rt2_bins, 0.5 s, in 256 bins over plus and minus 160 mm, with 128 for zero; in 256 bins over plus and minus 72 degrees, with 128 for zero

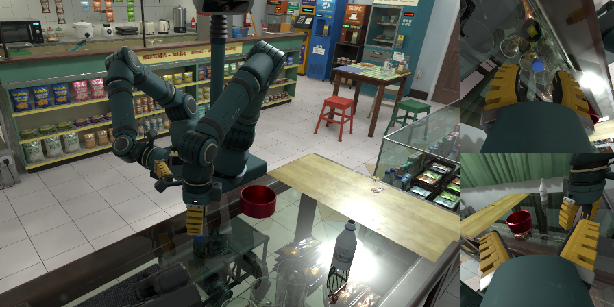R 392 324 119, -40 91 -9, 92 40 0, 87. L 452 460 55, 0 0 -100, -72 -70 0, 51. Camera 862 1005 575, -61 -66 -44, -74 67 4

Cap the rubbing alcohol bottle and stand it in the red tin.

0 128 128 128 128 128 128 1 127 128 107 128 128 128 111
